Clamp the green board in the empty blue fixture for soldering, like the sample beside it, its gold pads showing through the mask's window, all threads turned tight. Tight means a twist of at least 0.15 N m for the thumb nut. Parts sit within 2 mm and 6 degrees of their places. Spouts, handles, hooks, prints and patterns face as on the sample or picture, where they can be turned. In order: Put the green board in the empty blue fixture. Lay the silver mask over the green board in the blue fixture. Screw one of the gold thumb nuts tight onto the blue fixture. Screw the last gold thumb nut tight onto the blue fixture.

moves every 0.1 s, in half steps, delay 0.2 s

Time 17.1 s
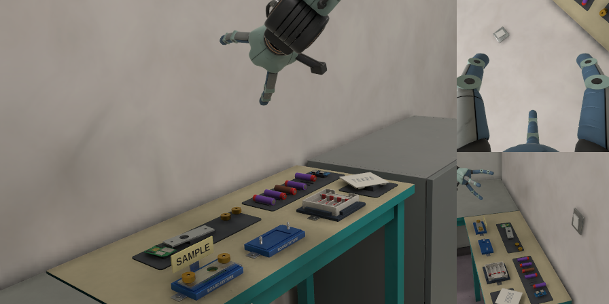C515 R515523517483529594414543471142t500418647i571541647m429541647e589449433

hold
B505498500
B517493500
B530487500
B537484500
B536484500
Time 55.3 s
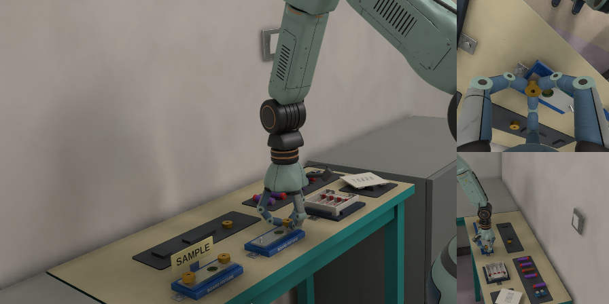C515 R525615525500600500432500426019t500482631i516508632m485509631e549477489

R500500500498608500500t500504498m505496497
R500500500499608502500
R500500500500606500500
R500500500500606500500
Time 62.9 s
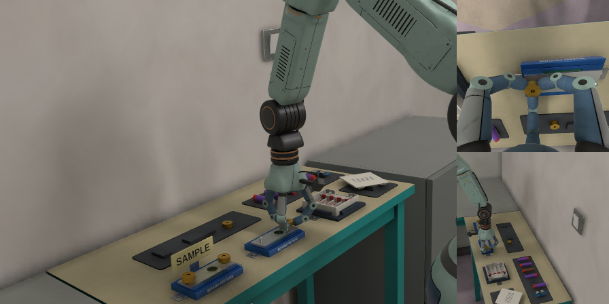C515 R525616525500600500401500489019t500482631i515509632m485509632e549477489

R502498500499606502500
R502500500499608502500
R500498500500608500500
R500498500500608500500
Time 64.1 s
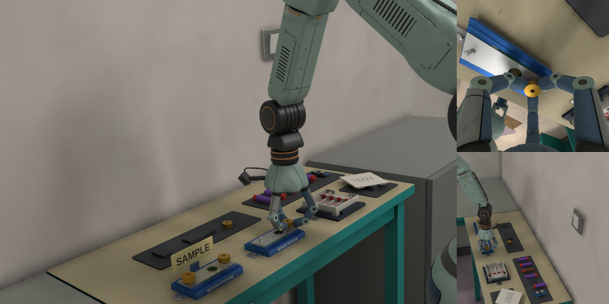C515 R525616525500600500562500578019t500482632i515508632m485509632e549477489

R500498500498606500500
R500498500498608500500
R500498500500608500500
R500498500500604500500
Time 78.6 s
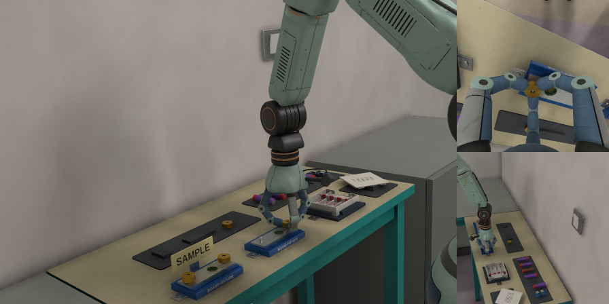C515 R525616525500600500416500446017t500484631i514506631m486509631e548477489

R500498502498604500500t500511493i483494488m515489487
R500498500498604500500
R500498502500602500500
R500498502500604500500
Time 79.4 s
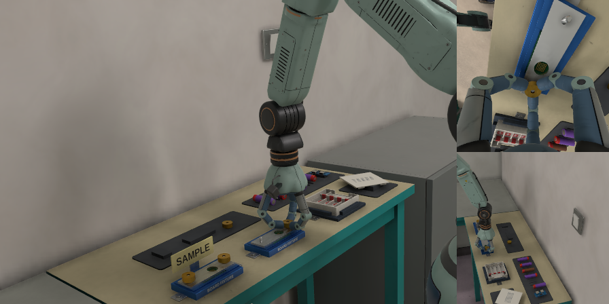C515 R525616525500600500447500585017t500484631i514507631m486509631e548478489

R502498500500600500500
R502498500499590502500
R502498500499578502500
R502498500500570500500
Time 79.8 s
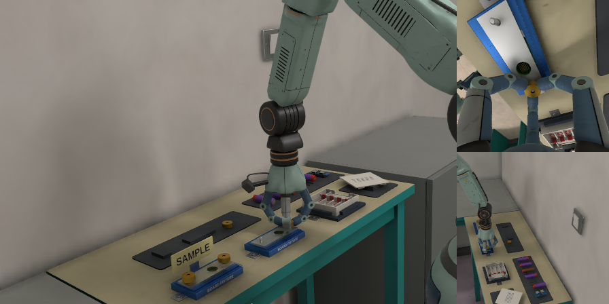C515 R525616525500600500522500598017t500483631i514507631m485508631e548478489

R502498500500568500500
R502498500500568500500
R502498500500570500500
R502498500500570500500
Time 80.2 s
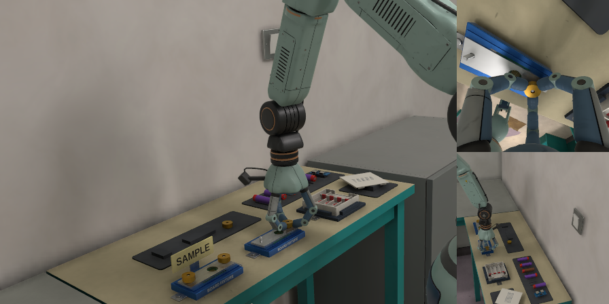C515 R525616525500600500571500571017t500483631i514507631m485508631e548478489

R502498500500568500500
R502498500498568500500
R501498498499570502500
R500498498500570500500
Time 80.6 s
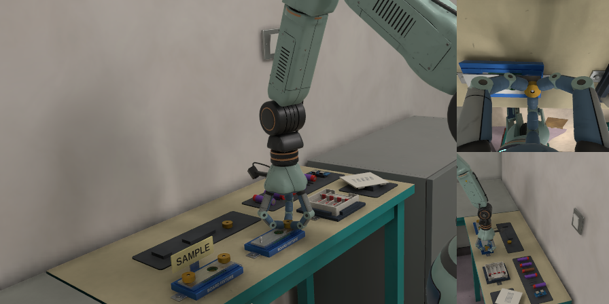C515 R525616525500600500597500525017t500483631i514507631m485508631e548478489

R500498498500570500500
R500498500500568500500
R500498500500570500500
R500498498500568500500
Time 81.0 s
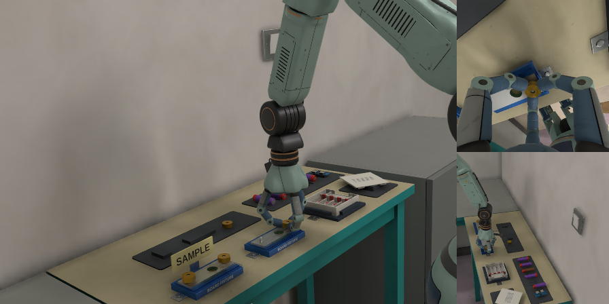C515 R525616525500600500596500473017t500483631i514507631m485508631e548478489

R500498498500562500500
R500498498500536500500
hold
hold
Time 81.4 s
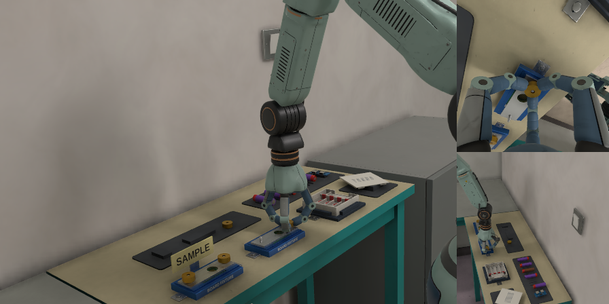C515 R525616525500600500571500429017t500483631i514507631m485508631e548478489

Rt500508495i487496492m512491491
Rt500503499i495498498m504497498
Rt500499500i501500500m499500500
Rt500497500i502501500m498501500
R500500500500500500500t500497499i502502499m497501499
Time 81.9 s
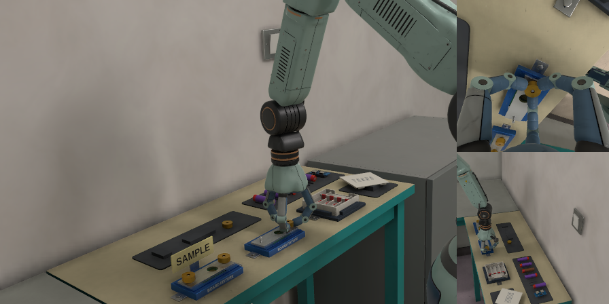C515 R525616525500600500567500426018t500483631i515508632m485509632e548478489

R500500500
Rm499501500
hold
R500500500500498500500t500499501i501501501
R500500500500488500500i502501501m499501501
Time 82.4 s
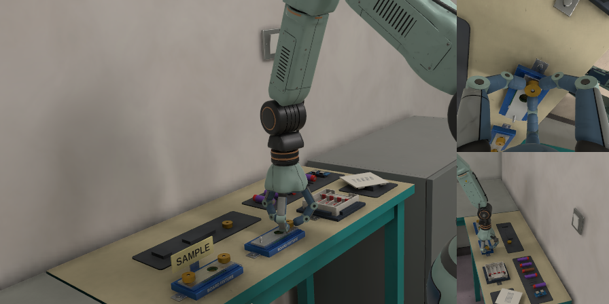C515 R525616525500600500567500426024t500479631i517509631m482510631e549477489

R500500500500474500500t500499501
R500500500500452500500t500499501i502501501
R500500500502432500500i501501501
R500500500502414500500
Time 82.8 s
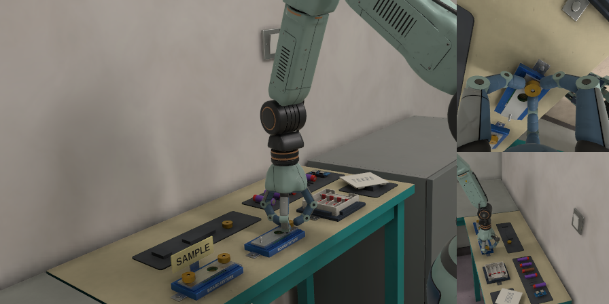C515 R525616525500600500577500436027t500478632i518510632m481511632e549477489

R500500500500402500500
R500500500500398500500
R500500500500396500500
R500500500502396500500
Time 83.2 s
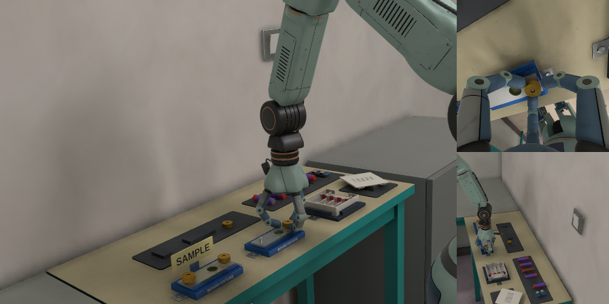C515 R525616525500600500599500489028t500478632i519511632m481511632e548477489

R500500500502398500500
R500500500500396500500
R500500500500396500500
R500500500500396500500
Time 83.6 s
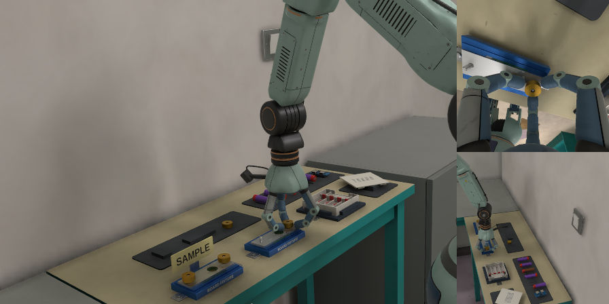C515 R525616525500600500578500562028t500478632i519511632m481511632e548477489

R500500500502396500500
R500500500502396500500
R500500500500398498500
R500500500500396498500
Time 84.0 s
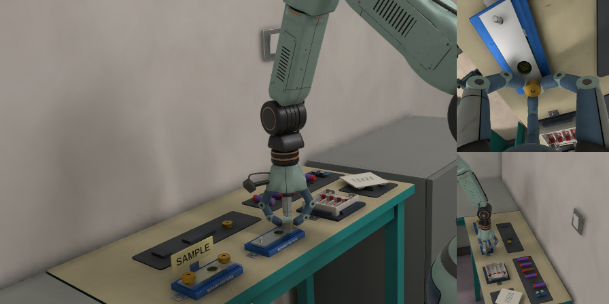C515 R525616525500600500510500600028t500478632i519511633m481511632e549477489

R500500500500396500500
R500500500500398500500
R500500500502398500500
R500500500502396500500
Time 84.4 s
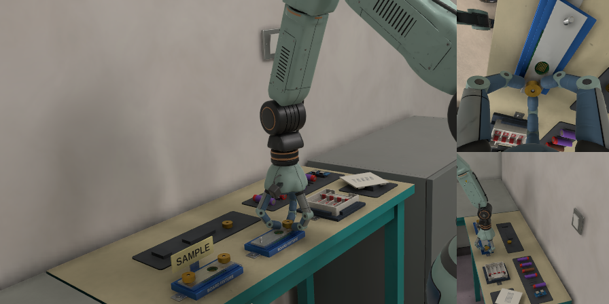C515 R525616525500600500436500577028t500478632i519511633m481511632e548478489

R500500500500396500500
R500500500500398500500
R500500500502396500500
R500500500502396500500
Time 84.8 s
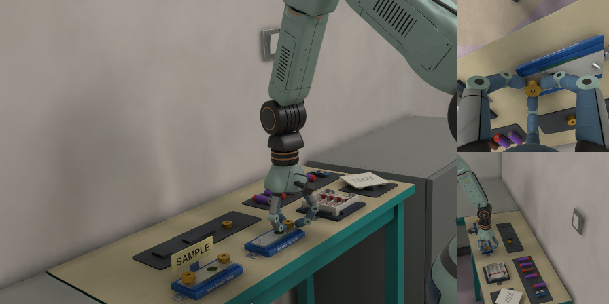C515 R525616525500600500400500500028t500478632i519511633m481511632e548477489

R500500500500400500500
R500500500500414498500
R500500500502432500500
R500500500500460500500
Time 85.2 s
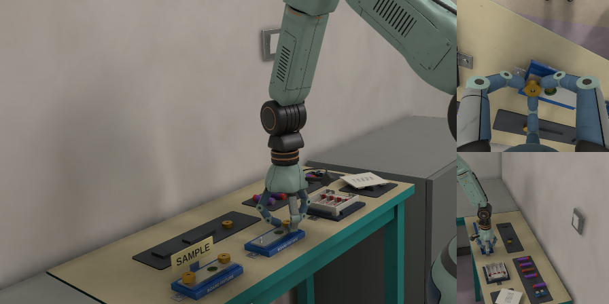C515 R525616525500600500428500431028t500478632i519511633m481511632e549477489

R500500500500488500500
hold
R500500500
Rt500505500i496498500m504498500
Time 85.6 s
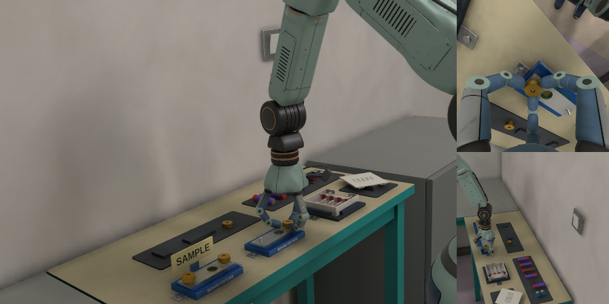C515 R525616525500600500447500415028t500478632i519511632m481511632e548478489

R500500500500504500500
R500500500500510500500t500505500i496497500m504498500
R500500500500526500500t500501499i497498498m503498498
R500500500500544500500t500506495i490494493m510494493
R500500500500558500500t500511492i484491487m516490487
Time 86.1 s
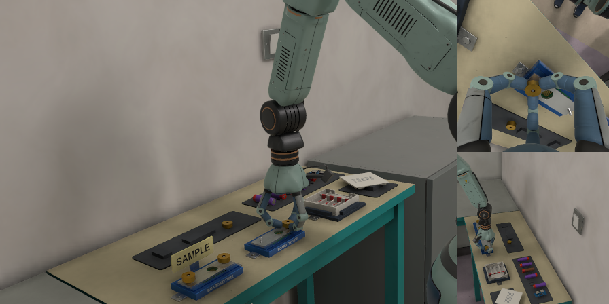C515 R525616525500600500445500416021t500482633i516510633m484510633e548477489

R502500500498566500500t500512492i483491487m516490487
R502498500498568500500
R502498500500570500500m515492489
R500498500500570500500t500512492i483491486m516491487
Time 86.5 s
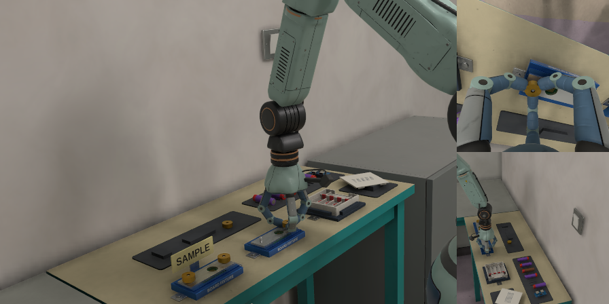C515 R525617525500600500416500446017t500483631i515508631m486508631e548478489

R500496500500570500500t500513492i481490485m517489486
R500496498500570500500t500513491
R500498498500570500500i480492485
R500498500500570502500t500512492i481495487m514487487
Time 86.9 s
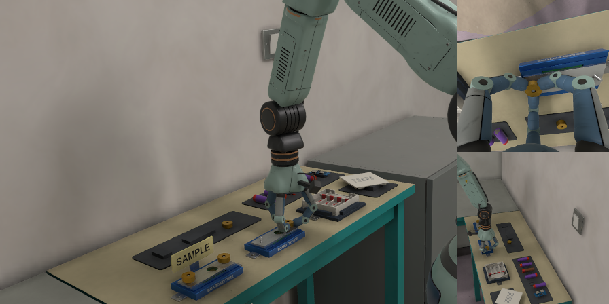C515 R525616525500600500400500496017t500483631i516507631m487509631e548478489

R500496500500570502500t500511493i482498488m512486488
R500496500498570500500t500510494i482499489m510485489
R500496500498566500500t500508495i484500491m508486491
R500498502500550500500t500505497i488502494m506489494
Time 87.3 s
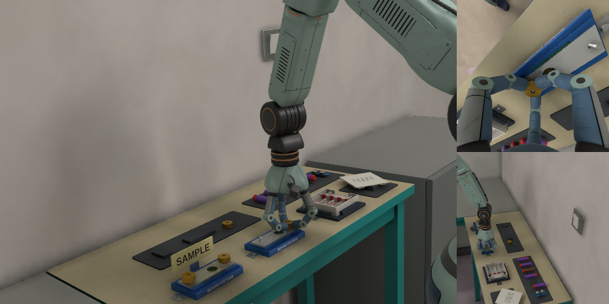C515 R525617525500600500412500548016t500484631i516504631m488511631e548478489

R500498502500534500500t500507496i487501493m508488493
R502498501500524500500t500508495i485500492m510488491
R502498501500522500500t500510493i484498489m512487488
R502498501500524502500
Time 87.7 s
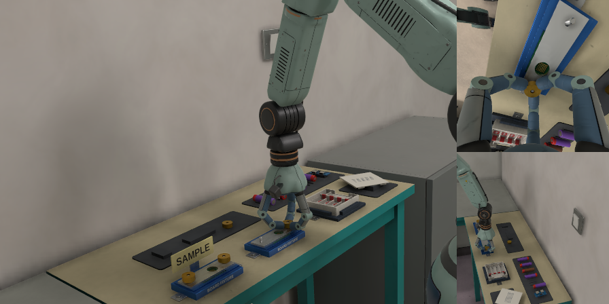C515 R525616525500600500435500576017t500483631i515506631m486510631e548478489

R502498501500524502500m512487489
R502498501500522500500i483499490m512486489
R502498501498522500500t500510493i482498489m512486488
R502496501498524500500m512485488
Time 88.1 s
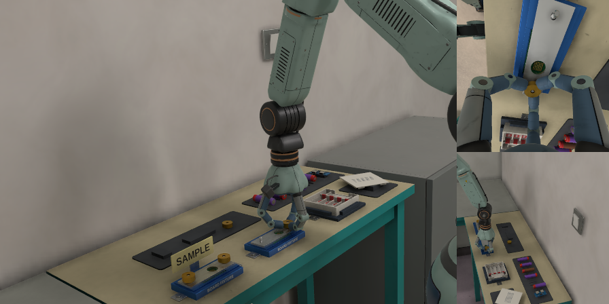C515 R525616525500600500452500588017t500483631i515506631m486510631e548478489

R502496501500524500500
R502498501500522500500i482499488
R500500500500500500500
hold
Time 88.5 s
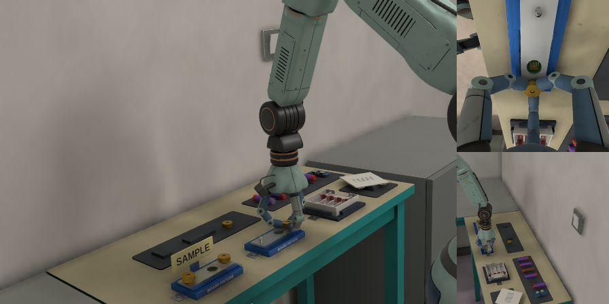C515 R525616525500600500467500595017t500483631i515506631m486510631e548478489

Ri482500489
hold
hold
Rt500510494i484498490m513486488
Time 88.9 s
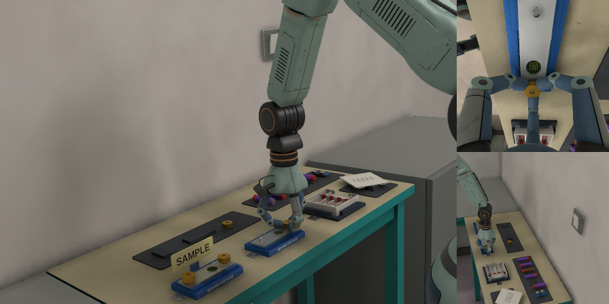C515 R525617525500600500467500594016t500483631i514506631m486509631e548478489

Rt500505497i492499496m507493495
Rt500499500i499500500m501500500
Rt500498500i502501500m498501500
Rt500496500i503503500m496501500
Rt500489501i510508500m489504500
Rt500484504i516513504m484508505
Rt500488505i512509505m488506505
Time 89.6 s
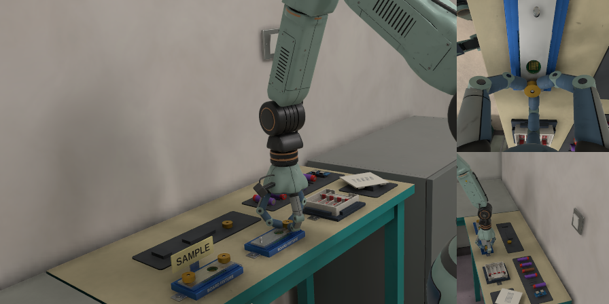C515 R525616525500600500467500594021t500481631i516506631m485511631e548478489

hold
hold
hold
hold
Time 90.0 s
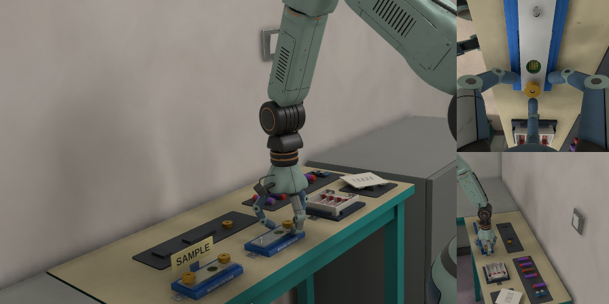C515 R525616525500600500467500595052t500466635i530517635m470517636e548478489

R500498500t500499500
R500486500t500499499
R498472500500498500500t500499500
R484468508500474500500
R460474520500440500500
R441484529500418500500
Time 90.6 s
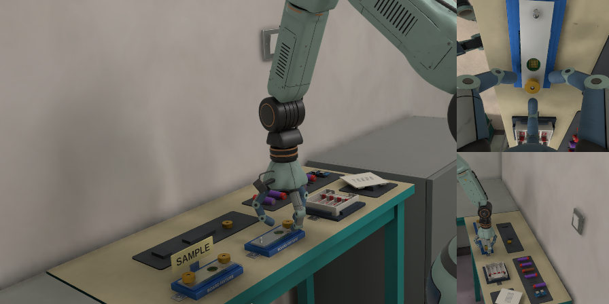C515 R525613525500600500467500594054t500465636i531518636m470517636e549476487

R435496531500410500500
R435500531500408500500
R435500531500406500500
R435500531500408502500
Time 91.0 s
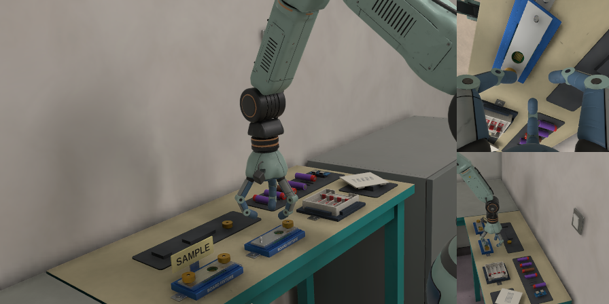C515 R515609530500600500428500569054t500465636i531518636m470517636e546478488

R434500531500408502500
R441506529502414501500
R450516523502426501500
R467522515500452502500
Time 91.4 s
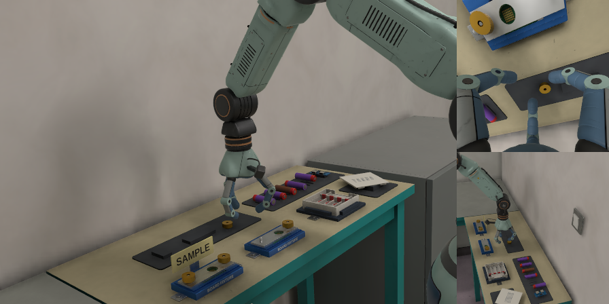C515 R501610537500600499400500505054t500465636i531518636m470517636e540486491

R485524508500478500500
R497518503
hold
R500500500500500502500
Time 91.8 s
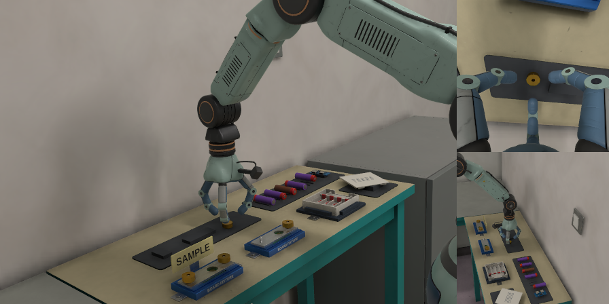C515 R492614541500600499409500459054t500465636i531518636m470517636e536494493

hold
Rt500501500i499499499m501500499
R500508500t500512496i489494496m510494496
R500520500
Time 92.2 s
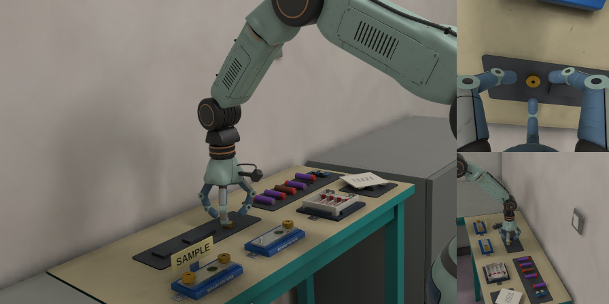C515 R491615541500600500409500458054t500465636i531518636m470517636e536494493

R500526500t500509497m509495497
R500524500i495497499m510494499
R500516500i496497500m504498500
Rt500506500i496498500m504498500
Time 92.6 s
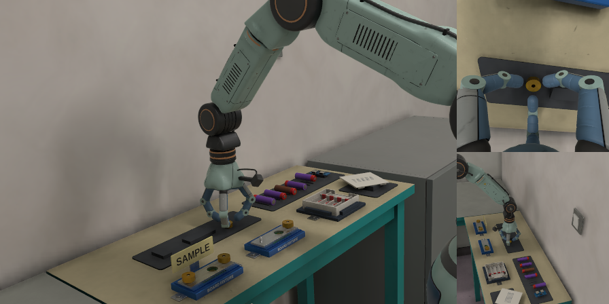C515 R492618541500600500409499458034t500475633i522513633m478513633e535496494

Rt500505500i496498500m503498500
Rt500504500i498499500
Rt500503500i500500499m500500499
Rt500500499i497498498m503499498
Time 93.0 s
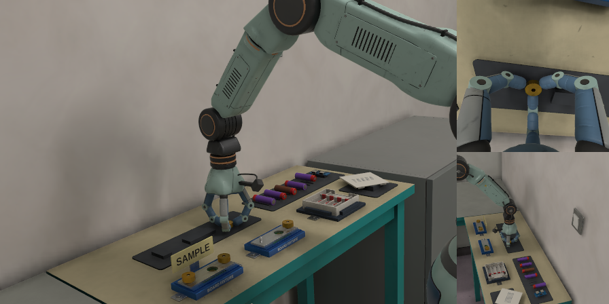C515 R492620541500600500409499458024t500480632i517510633m484509633e535498495

Rt500502498i494497496m506497496
Rt500503497i492496495m508496495
R500488500i493497496m507496496
R500472500
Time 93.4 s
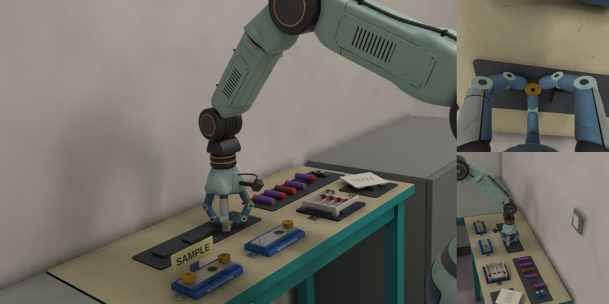C515 R492620541500600500409499459020t500481632i516509632m485508632e535498495

R507456488502482500500i494497497m506497497
R517446469502456500500
R525456451500432498500
R531480441500414498500
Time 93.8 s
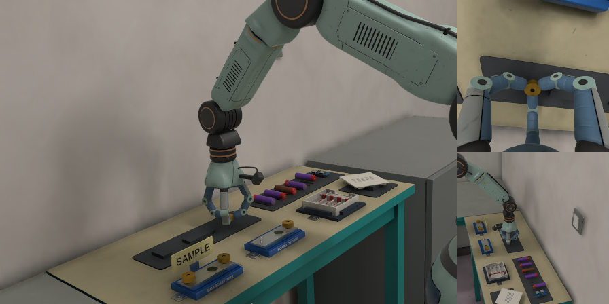C515 R492615540500600500411500454019t500482631i515509631m486508632e536493493

R533496436500408500500
R535500435500406500500
R535500435500404498500
R533500434500406498500
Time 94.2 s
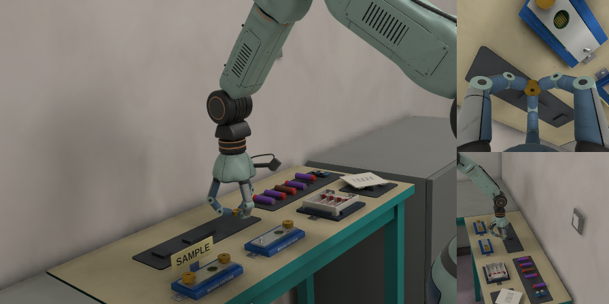C515 R498609528499600500454500411019t500482631i515509632m486508632e540482486

R531500441500414500500
R528500448500422500500
R521506462500442500500
R511514479500468500500
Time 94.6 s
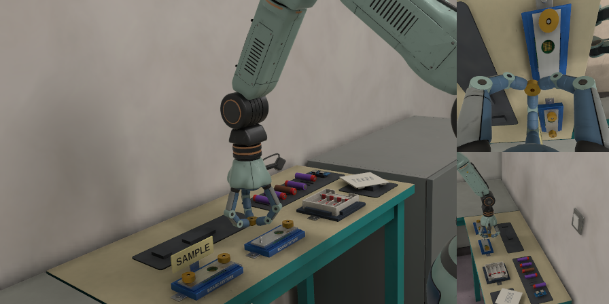C515 R505609515500600500514500401019t500482631i515509632m486508632e543475479

R506512490500486498500
R503506497
hold
hold
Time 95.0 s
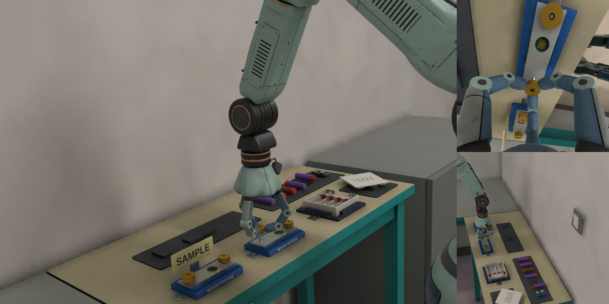C515 R509611508500600500550500413019t500482631i515509632m486508632e543474477

hold
R498504499
R498510499
R500510498
R500510500
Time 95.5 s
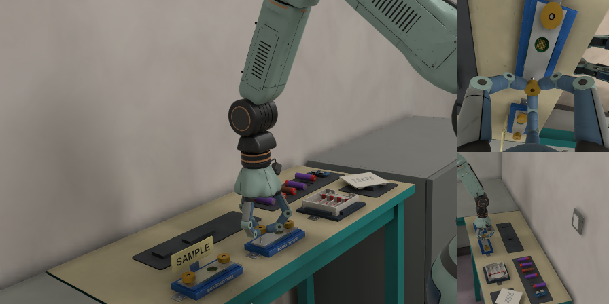C515 R509612508500600500550500413019t500482631i515509632m486508632e542474477

R500510500
R500510500m505496496
R500508500
R500508500
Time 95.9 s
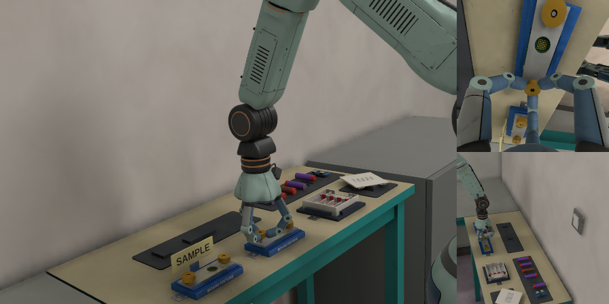C515 R509614508500600500550500413019t500482631i515509632m486508632e541476478

hold
R500498500
hold
hold
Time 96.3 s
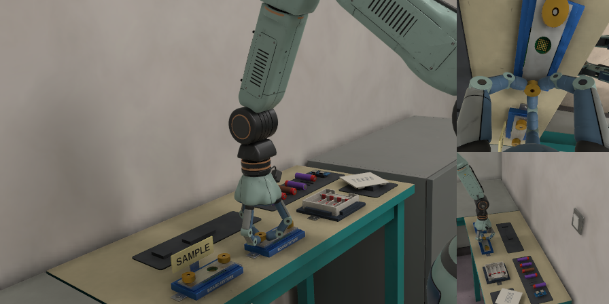C515 R509615508500600500550500413018t500482631i515509631m485507631e541477479

hold
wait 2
R500500502500522500500t500504498i495496497m505497497
R500500502500548500500
R499500502500576500500
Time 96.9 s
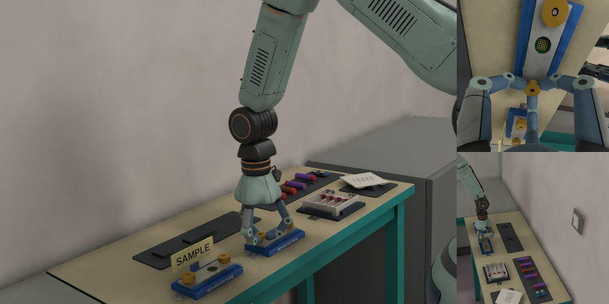C515 R509615508500600500550500413019t500482631i515509632m485507631e541477479

R500500502498598500500
R500500502499604502500
R500500502500608500500
R500500502500610500500
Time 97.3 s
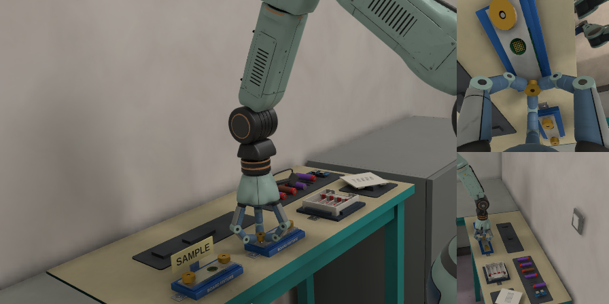C515 R509615508500600500498500400019t500482631i515508632m485508631e541477479

R500500502498608500500
R502500501498608500500
R502500500500606500500
R502500500500608500500
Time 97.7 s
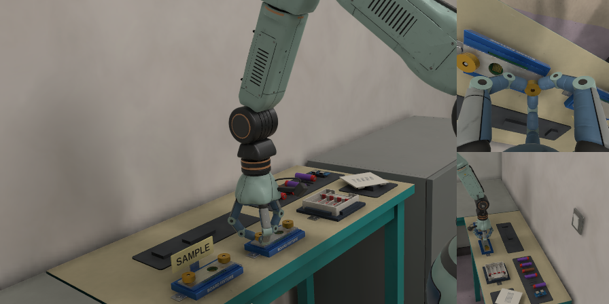C515 R509615508500600500419500441019t500482631i516508632m485508632e541477479

R502500500498610500500
R502500500498608500500
R502500500498606500500
R500500498498608500500
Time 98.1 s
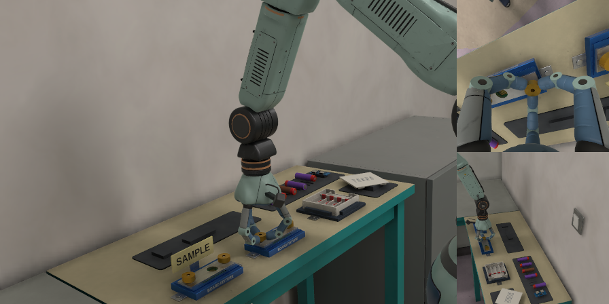C515 R509615508500600500400500509019t500482631i516508632m485508632e541477479

R500500498500608500500
R500500500500608500500
R500500498500608500500
R500500498500608500500
